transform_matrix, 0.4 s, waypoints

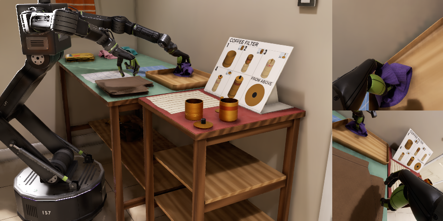R 453 -145 885, 8 2 -100, 98 18 8, 39, tips 15 20 125, 24 74 126, 6 74 125, -10 41 66, -21 39 59. L 737 268 815, 10 5 -99, -89 -43 -11, 10, tips 20 -37 123, 23 -63 125, 7 -61 125, -10 -43 56, -22 -41 51. Base. Camera 680 -1802 1243, -3 95 -31, 100 2 -1
right matrix: -0.185 0.980 0.078 0.453 0.983 0.184 0.021 -0.145 0.006 0.081 -0.997 0.885; gripper: 0.039; thumb: 0.015 0.020 0.125; index: 0.024 0.074 0.126; middle: 0.006 0.074 0.125; ring: -0.010 0.041 0.066; little: -0.021 0.039 0.059
left matrix: 0.436 -0.895 0.100 0.737 -0.900 -0.433 0.049 0.268 -0.001 -0.111 -0.994 0.815; gripper: 0.010; thumb: 0.020 -0.037 0.123; index: 0.023 -0.063 0.125; middle: 0.007 -0.061 0.125; ring: -0.010 -0.043 0.056; little: -0.022 -0.041 0.051
base: 0.000 0.000 0.000

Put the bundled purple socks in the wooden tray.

right matrix: -0.187 0.979 0.077 0.453 0.982 0.185 0.021 -0.146 0.006 0.080 -0.997 0.885; gripper: 0.040
left matrix: 0.435 -0.894 0.104 0.741 -0.900 -0.432 0.050 0.269 0.000 -0.116 -0.993 0.809; gripper: 0.060; thumb: 0.015 -0.007 0.125; index: 0.024 -0.086 0.126; middle: 0.006 -0.085 0.125; ring: -0.010 -0.040 0.064; little: -0.022 -0.040 0.056
